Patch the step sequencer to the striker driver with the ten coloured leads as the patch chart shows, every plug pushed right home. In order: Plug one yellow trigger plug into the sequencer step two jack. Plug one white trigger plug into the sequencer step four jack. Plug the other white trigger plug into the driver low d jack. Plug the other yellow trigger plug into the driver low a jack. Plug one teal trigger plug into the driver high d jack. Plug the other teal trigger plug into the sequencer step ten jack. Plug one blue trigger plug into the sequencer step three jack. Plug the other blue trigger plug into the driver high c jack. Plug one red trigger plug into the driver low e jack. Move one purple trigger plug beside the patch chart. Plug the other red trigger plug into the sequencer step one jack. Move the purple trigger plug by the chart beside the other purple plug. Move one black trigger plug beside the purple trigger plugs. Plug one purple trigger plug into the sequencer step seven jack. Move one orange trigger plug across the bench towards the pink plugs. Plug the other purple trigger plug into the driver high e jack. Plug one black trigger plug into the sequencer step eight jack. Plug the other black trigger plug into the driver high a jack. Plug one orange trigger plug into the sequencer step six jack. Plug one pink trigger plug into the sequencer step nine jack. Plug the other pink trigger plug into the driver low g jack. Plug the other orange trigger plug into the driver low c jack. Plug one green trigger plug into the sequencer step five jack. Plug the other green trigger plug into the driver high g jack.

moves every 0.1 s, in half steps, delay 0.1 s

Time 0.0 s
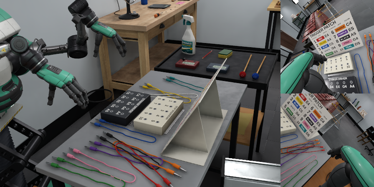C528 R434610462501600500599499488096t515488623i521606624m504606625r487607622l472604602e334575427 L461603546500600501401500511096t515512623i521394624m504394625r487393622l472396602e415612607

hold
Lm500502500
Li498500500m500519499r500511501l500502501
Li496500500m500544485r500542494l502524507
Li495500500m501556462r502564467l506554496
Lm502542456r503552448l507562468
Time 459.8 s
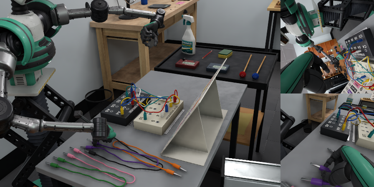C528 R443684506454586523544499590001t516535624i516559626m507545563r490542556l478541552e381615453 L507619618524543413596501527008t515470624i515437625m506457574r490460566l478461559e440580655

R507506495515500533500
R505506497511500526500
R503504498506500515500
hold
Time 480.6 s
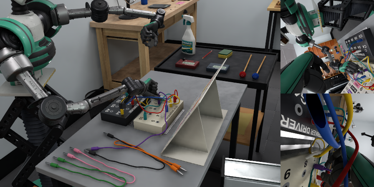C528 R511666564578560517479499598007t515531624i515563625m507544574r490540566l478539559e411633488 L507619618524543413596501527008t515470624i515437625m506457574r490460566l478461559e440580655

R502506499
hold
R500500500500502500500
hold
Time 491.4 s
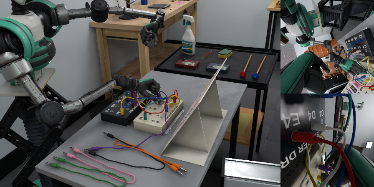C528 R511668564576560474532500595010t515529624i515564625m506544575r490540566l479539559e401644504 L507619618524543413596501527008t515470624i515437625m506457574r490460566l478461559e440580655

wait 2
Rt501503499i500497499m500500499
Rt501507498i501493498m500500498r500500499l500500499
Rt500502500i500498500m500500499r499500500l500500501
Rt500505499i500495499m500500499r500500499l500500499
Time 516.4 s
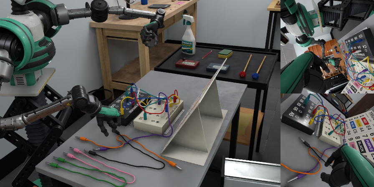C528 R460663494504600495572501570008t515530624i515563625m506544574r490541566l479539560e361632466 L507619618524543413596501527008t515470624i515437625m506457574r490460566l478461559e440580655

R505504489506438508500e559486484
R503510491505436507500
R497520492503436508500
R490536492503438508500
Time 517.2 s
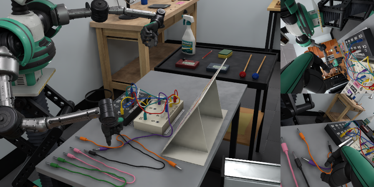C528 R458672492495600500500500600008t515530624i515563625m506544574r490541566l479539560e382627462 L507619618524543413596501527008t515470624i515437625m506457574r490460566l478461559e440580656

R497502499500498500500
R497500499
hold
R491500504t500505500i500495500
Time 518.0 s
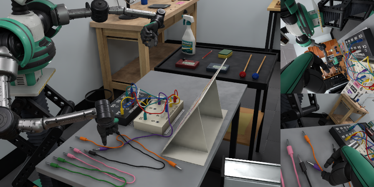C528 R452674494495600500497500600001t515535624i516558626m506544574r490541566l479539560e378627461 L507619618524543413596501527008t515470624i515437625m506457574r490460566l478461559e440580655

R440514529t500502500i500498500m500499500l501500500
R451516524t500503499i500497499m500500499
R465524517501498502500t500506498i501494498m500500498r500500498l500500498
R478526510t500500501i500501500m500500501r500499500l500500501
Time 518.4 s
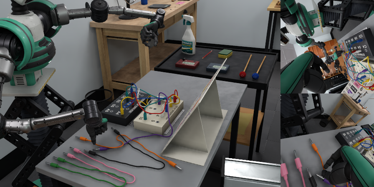C528 R441677500495600500497500600000t515538624i516555625m506543574r490541566l479539560e368627460 L507619618524543413596501527008t515470624i515437625m506457574r490460566l478461559e440580655

R486526505t500501500i500499500m500500501l500501500
R492522503m500500498r500500498l500501499
R498518504t501506498i501493498m500500497l500500497
R501514509t500498501i500502501m500500501r500500501l500499501
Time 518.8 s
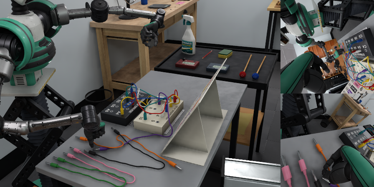C528 R439683501494600500496500600000t515540623i517553624m506544572r490540564l479540558e365628461 L507619618524543413596501527008t515470624i515437625m506457574r490460566l478461559e440580656

R507506517m500500502r500500502l500500501
R511502526l500500502
R511500531m500500501r500500501
R511500531
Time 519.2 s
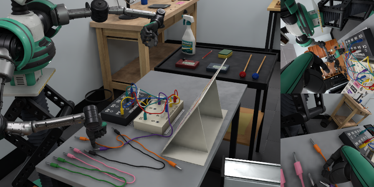C528 R440684505494600500496500600000t515538625i517555626m506543574r490540565l478539559e367629463 L507619618524543413596501527008t515470624i515437625m506457574r490460566l478461559e440580656

R510498529
R510498529
R510500529
R511500531
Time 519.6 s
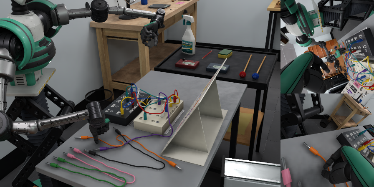C528 R442684511494600500496500600000t515537625i517555626m506543574r490540566l478539560e370632465 L507619618524543413596501527008t515470624i515437625m506457574r490460566l478461559e440580656

R510500532
R509498530
R507498532
R506492527
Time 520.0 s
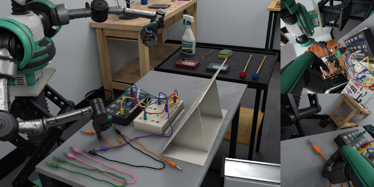C528 R445684518494600500496500600000t515537625i517555626m506543574r490540566l478539560e373634467 L507619618524543413596501527008t515470624i515437625m506457574r490460566l478461559e440580656

R504480517
R505468504
R506460491
R512466472
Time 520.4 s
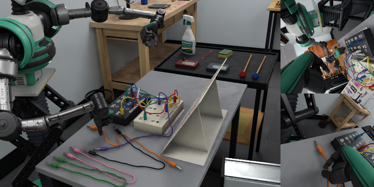C528 R446679520494600500496500600000t515537625i516555626m506543574r490540566l478539560e375635468 L507619618524543413596501527008t515470624i515437625m506457574r490460566l478461559e440580656

R521478449e508490490
R530488434500502500500
R534490429
R532490427
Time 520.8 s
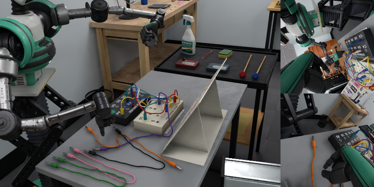C528 R450675510495600500497500600000t515537625i516555626m506543574r490540566l478539560e377632466 L507619618524543413596501527008t515470624i515437625m506457574r490460566l478461559e440580656

R531492428
R530492434
R526492443497502499500
R518494459
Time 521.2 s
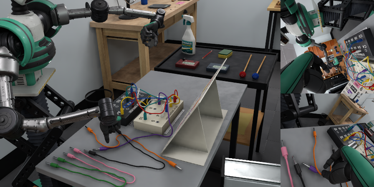C528 R457673494495600500497500600000t515537625i516555626m506543574r490540566l478539560e382628463 L507619618524543413596501527008t515470624i515437625m506457574r490460566l478461559e440580656

hold
R502498496
hold
hold
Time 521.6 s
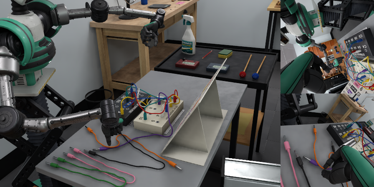C528 R458672491495600499498500600000t515537625i516555626m506543574r490540566l478539560e383628463 L507619618524543413596501527008t515470624i515437625m506457574r490460566l478461559e440580656

R498500501500498500500t500495500i499506500
R498502501t500493500i499508500
R498502501502498499500
R499502503
hold
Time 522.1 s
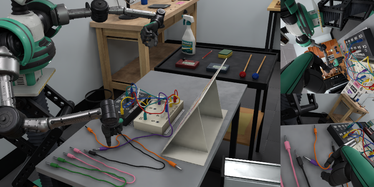C528 R458673492495600500496500600007t515531625i516562625m506543575r490540566l478539560e383628463 L507619618524543413596501527008t515470624i515437625m506457574r490460566l478461559e440580655

hold
hold
R483506504
R467512508501500502500
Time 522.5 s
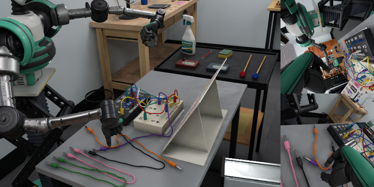C528 R458673492495600500496500600007t515531625i516563626m506543575r490540566l478539560e383628463 L507619618524543413596501527008t515470624i515437625m506457574r490460566l478461559e440580655

R452518511
R447520512
R452524511
R465526509
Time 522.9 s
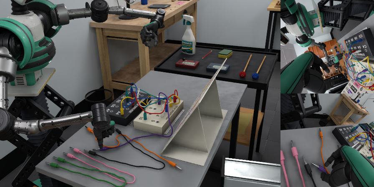C528 R448677494495600500496499600008t515531625i516563626m506543575r490540566l478539560e375628461 L507619618524543413596501527008t515470624i515437625m506457574r490460566l478461559e440580655

R482528505
R494526502
R506518501
R513510501
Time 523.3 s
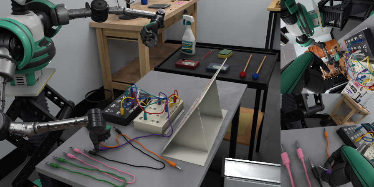C528 R445683495494600500496499600008t515531625i516563626m506543575r490540566l478539560e370629462 L507619618524543413596501527008t515470624i515437625m506457574r490460566l478461559e440580655

R518504502
R521500503
R521498503
R520500501
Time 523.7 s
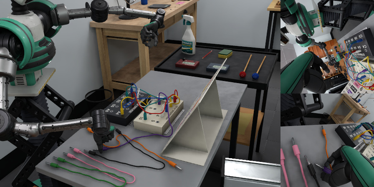C528 R449683496494600501496499600008t515531625i516563626m506543575r490540566l478539560e374630463 L507619618524543413596501527008t515470624i515437625m506457574r490460566l478461559e440580656

R514504503
R506508501
R503504501
hold
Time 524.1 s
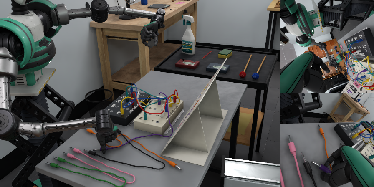C528 R451684496494600500496499600007t516531625i516563626m506543575r490540566l478539560e377630464 L507619618524543413596501527008t515470624i515437625m506457574r490460566l478461559e440580656

hold
Rt499499500i499501500
R500504500
hold
R499506498t498499500
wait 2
R500508500t499504500i501496500
hold
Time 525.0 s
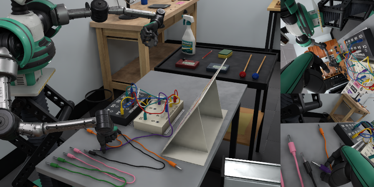C528 R451684496494600500496499600008t516531624i515563625m506543575r490540566l478539560e377631464 L507619618524543413596501527008t515470624i515437625m506457574r490460566l478461559e440580655

Rt499505500i500495500
R499508498t499505500i500494500
Rt499505500i500494500
Rt500504499i501495499
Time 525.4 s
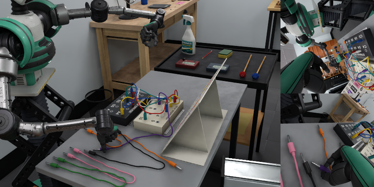C528 R452684496495600501496499600003t515534625i515560627m506543575r490540566l478539560e377631464 L507619618524543413596501527008t515470624i515437625m506457574r490460566l478461559e440580655

Rt501511497i502489496m500500498r500501498l501500499
Rt501517495i503483494m500500497r500500497l501500497
Rt501518494i503481493
Ri503482494m500500497r500500497
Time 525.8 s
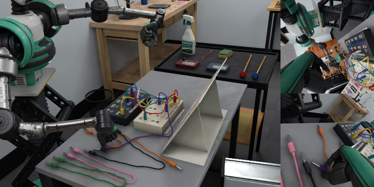C528 R452684496495600501496499600001t516535625i516559626m506544572r490540564l479539558e377631464 L507619618524543413596501527008t515470624i515437625m506457574r490460566l478461559e440580655

Rm500500497r500500497l501500498
Rm500500497l501500498
R499508498499500506500m500500497r500500497l500500498
R501508497498500518500m500500497l500500498
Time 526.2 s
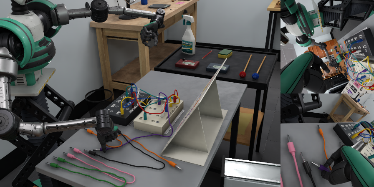C528 R452684496494600501496499600001t515536625i516558626m506544569r491540561l479539555e377631464 L507619618524543413596501527008t515470624i515437625m506457574r490460566l478461559e440580655

R503508498498500528500
R506508498498498536500m500500497r500501498l500501498
R508508497497498538500
R507508500497500541500m500500497r499501498l500501498e569492523
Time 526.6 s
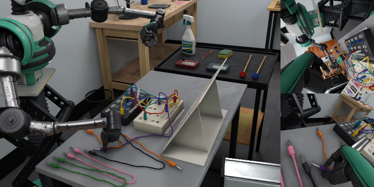C528 R452684496475597500496499600000t515536625i516559627m506544566r491540558l479540553e385631467 L507619618524543413596501527008t515470624i515437625m506457574r490460566l478461559e440580656

R507508500497500541500e570482517
R506510498498500540500e573476518
R506512498498500540500m500501499r500501499l500501499e575474524
R506512498497500541500e577474535
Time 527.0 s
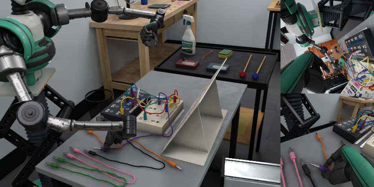C528 R453684496448586499496499600000t516536625i516559627m506544564r490541557l478541552e400628471 L507619618524543413596501527008t515470624i515437625m506457574r490460566l478461559e440580655

R506512498497500538500e574478544
R505512497498500533500r500502499
R503510498497500524500
hold
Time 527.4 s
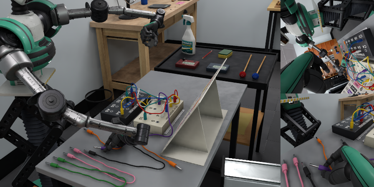C528 R454684496429570498496498600001t516536625i517559627m506545563r490542556l478542551e415623479 L507619618524543413596501527008t515470624i515437625m506457574r490460566l478461559e440580656

R498506497
hold
hold
hold
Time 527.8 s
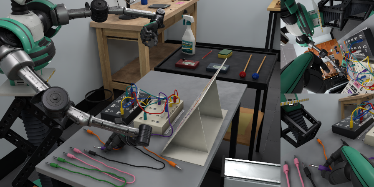C528 R454684496427568498496499600001t516536625i517559627m506545563r490543556l478542551e418622482 L507619618524543413596501527008t515470624i515437625m506457574r490460566l478461559e440580655

hold
R499502498
R499498498
R499496498
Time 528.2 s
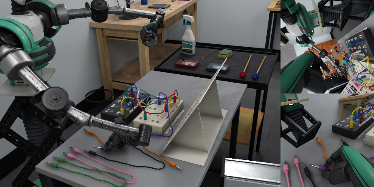C528 R454684496427568497496499600001t516536625i517559627m506545563r490543556l478542551e418622481 L507619618524543413596501527008t515470624i515437625m506457574r490460566l478461559e440580655

R500490500
R500474500e490492478
R499456498501502497500e480486460
R498444489501502487500e464476437
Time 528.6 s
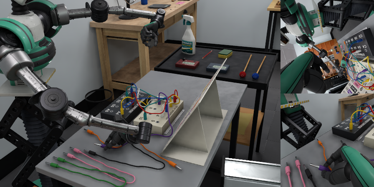C528 R454680496427568497496500600001t515536625i516559627m506545563r490543556l478542551e417622479 L507619618524543413596501527008t515470624i515437625m506457574r490460566l478461559e440580656

R495438482503504476500e454464422
R493438476504506471500e444456417
R495436475505508465500
R495438475504508463500
